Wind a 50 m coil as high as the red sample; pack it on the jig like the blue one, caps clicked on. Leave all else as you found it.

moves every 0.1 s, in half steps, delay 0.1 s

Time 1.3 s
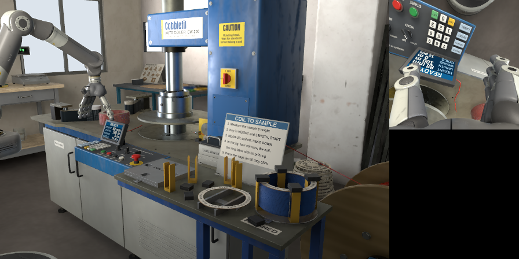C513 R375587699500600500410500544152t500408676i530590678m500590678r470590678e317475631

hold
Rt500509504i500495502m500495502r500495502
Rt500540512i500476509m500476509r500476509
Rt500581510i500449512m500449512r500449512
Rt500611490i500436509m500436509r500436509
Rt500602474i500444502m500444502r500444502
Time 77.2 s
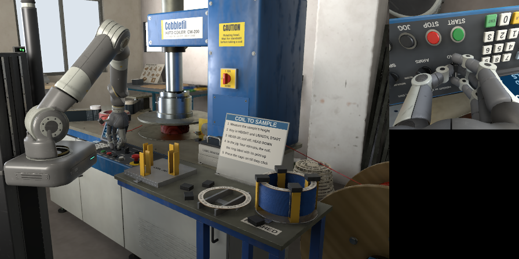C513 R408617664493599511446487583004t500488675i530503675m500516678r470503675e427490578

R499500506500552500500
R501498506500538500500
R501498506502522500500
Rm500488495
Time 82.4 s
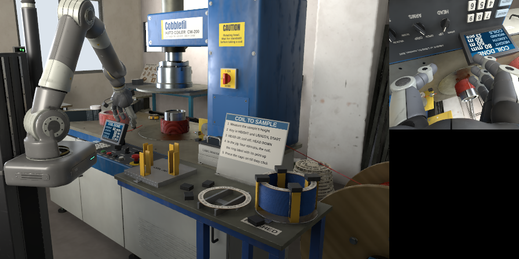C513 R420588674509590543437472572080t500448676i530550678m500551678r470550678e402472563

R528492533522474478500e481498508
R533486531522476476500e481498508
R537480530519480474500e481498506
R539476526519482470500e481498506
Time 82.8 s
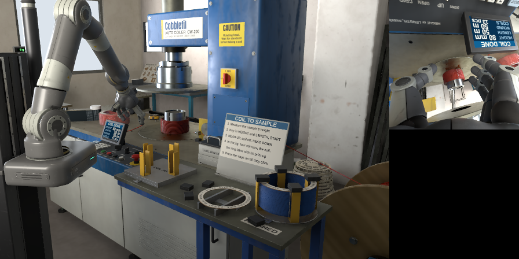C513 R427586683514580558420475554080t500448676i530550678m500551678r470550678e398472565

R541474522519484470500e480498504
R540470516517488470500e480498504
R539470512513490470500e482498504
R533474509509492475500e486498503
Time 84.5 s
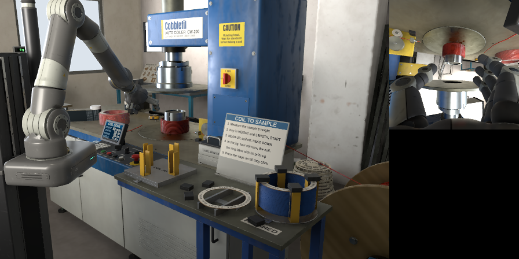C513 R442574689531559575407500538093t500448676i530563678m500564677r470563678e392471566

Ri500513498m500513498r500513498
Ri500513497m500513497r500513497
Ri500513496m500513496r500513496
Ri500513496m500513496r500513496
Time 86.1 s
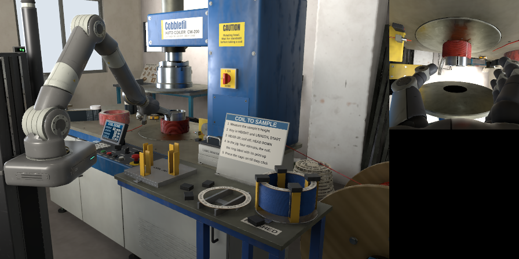C513 R456589708531550581407500536133t500448675i530605668m500604668r470605668e404483586

R557552566506494497500i500504498m500505498r500505498
R555552567506492497500i500504498m500505498r500505498
R555550567504492500500i500503499m500505498r500504498
R551544567502492500500i500503499m500505498r500504498
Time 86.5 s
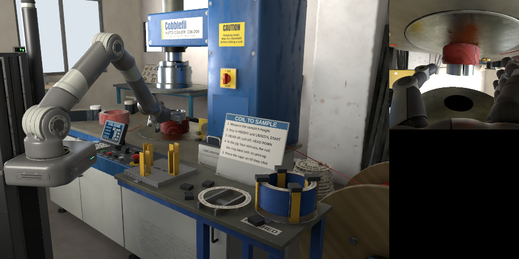C513 R468601723528547584405500531140t500447676i530609666m500610666r470611665e418499598

R542536570502494500500i500503499m500505497r500504498
R532530573502496500500i500504498m500505497r500504498
R524524574502496500500i500504498m500505496r500504497
R519518570i500504498m500505497r500504497
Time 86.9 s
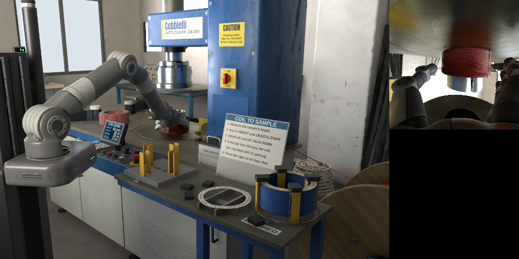C513 R476609740524546585404500527146t500448676i530614664m500617662r470616663e430518605

R509512563i500504497m500504497r500504497
R492508555500504500500i500504497m500503498r500502499
R476504543500506500500i500504497m500504497r500499502
R462500536502508498500r500496504
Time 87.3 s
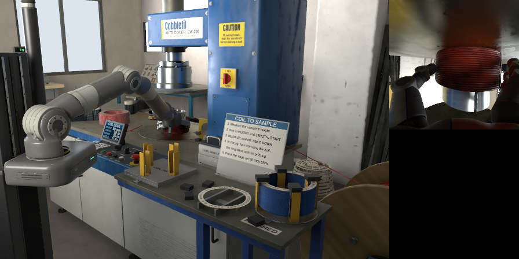C513 R477612752525546585404500528152t500446675i530619661m500622659r470623658e431533611

R454500537500508498500i500502499m500503497r500496504
R446500542500506500500i500502499r500499501
R437500547502504500500i500502498r500504497
R429500550502500500500i500504497r500506494
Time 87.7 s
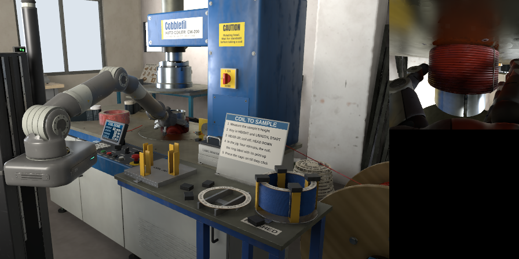C513 R473612756533546583407500537152t500427674i530622659m500625656r470620661e417533619

R425500550500498500500m500500501
R429498548502496500500r500503497
R434498541m500501500
R443496534502490500500r500505496
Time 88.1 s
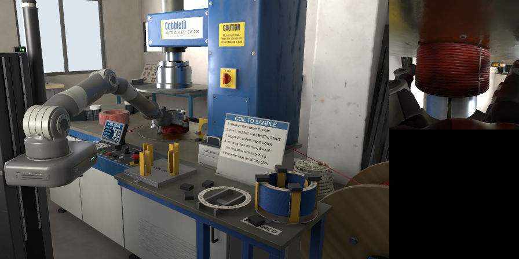C513 R468613760537546581409500542152t500403667i530626655m500626656r470623659e404536625

Ri500501500r500504496
R449494528i500501499m500502498r500502498
Ri500499501m500499501r500494505
Ri500492507m500491508r500489510
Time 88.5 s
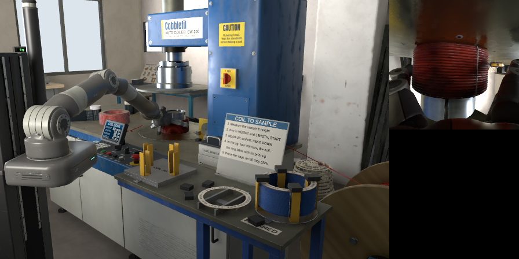C513 R468613760537546581409500541152t500401666i530624657m500625656r470627655e404537625

Ri500489509m500489509r500489509
Ri500488509m500488509r500488509
Ri500490507m500490507r500492506
Ri500490507m500490507r500501500
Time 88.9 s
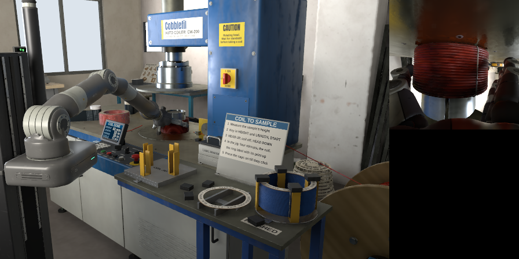C513 R468613760537546581409500542152t500401666i530613667m500613667r470609669e404537625

Ri500490506m500490506
Ri500494503m500494503r500502498
Rr500496503
Ri500496502m500496502r500493505
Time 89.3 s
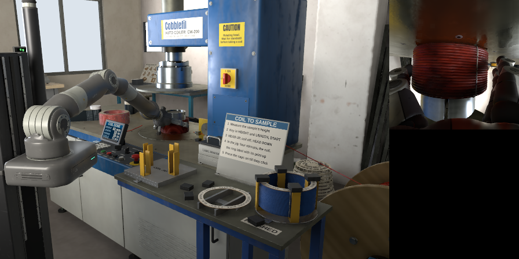C513 R468613760537546581409500541152t500401666i530602673m500602673r470611668e404537625

Ri500494502m500494502r500494503
Ri500494502r500501499
Ri500495502m500495502r500505497
Ri500494502m500494502r500505497
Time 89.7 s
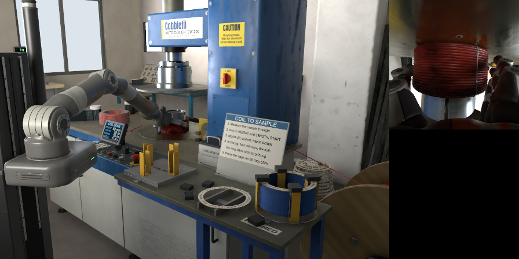C513 R468613760537546581409500542152t500401667i530596675m500596675r470604673e404537625

R447496532i500494502m500494502
Ri500495501m500495501
R445496534502492500500i500495501m500495501
R445494532i500495501m500495501
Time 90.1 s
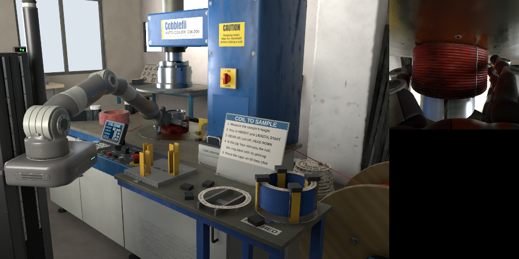C513 R468613761537546581409500542152t500400666i530589677m500590677r470608670e404537625

R443494534502494500500i500495501m500495501
R441492534i500495501m500495501
R441494536502494500500i500495501m500494501
R441494536i500495500m500494501
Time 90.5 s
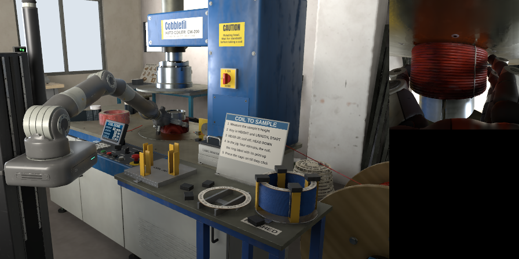C513 R467613761539546580410500543152t500398665i530583678m500585678r470608670e402538626

R440494539502494500500i500496500m500493501
R440494539i500495500m500492502
R440494539502494500500i500494501m500490502
R440494539i500493501m500489502
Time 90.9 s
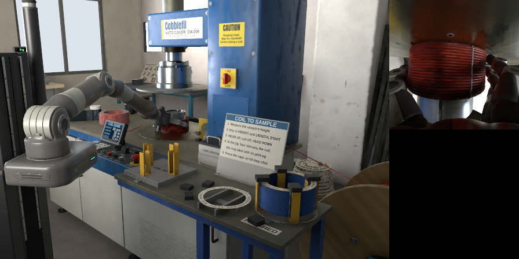C513 R466613762540547579411500545152t500394664i530578678m500581678r470608670e400540627

R440494539504494500500
R442494538
hold
R443492536
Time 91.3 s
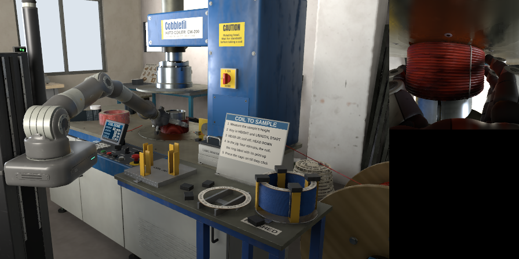C513 R466613762541546579411500546152t500392662i530576679m500578678r470608670e398541627

R443492536502492498500
hold
hold
Rr500505497
Rr500501499
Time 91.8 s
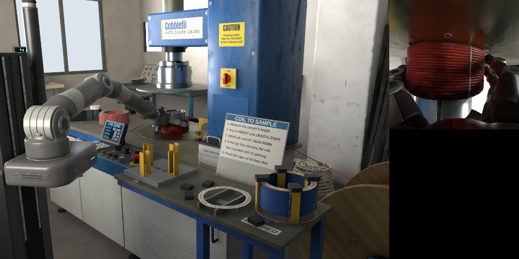C513 R466613762541546579411500546152t500392662i530575679m500578678r470608670e397541627

Rr500502498
Rr500503498
R443492536
hold
